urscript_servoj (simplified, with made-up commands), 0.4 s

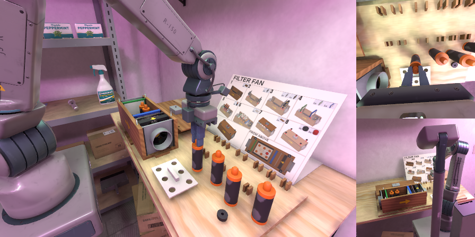R joints 51 23 43 115 -21 50 5, 480 -118 137, 0 0 -100, -4 -100 0, 15. Torso joints 591. Base. Camera 210 -458 416, 46 78 -42, 85 -53 -4
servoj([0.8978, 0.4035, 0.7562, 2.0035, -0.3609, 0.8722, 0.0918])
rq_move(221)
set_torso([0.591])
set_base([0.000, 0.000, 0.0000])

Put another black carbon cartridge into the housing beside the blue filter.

servoj([0.9608, 0.2709, 0.8074, 1.8827, -0.2233, 1.0816, -0.0291])
rq_move(255)
set_base([0.000, 0.000, -0.0001])
